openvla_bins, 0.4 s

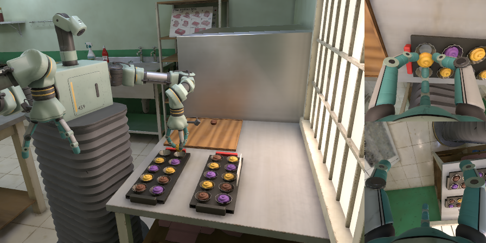R -381 73 837, 5 93 36, 81 -25 53, 142, tips 0 -82 147, 71 41 147, -71 41 147. L -15 108 1273, 5 93 35, 29 32 -90, 32, tips 0 25 146, 21 -11 146, -20 -11 146. Base. Camera 623, -5 -93 -35

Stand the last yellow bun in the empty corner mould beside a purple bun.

128 128 128 128 128 128 255 128 128 128 128 128 128 128 128 128 129 148 136 128 128 128 30 128 128 128 128 128 128 128 128 128 128 128 128
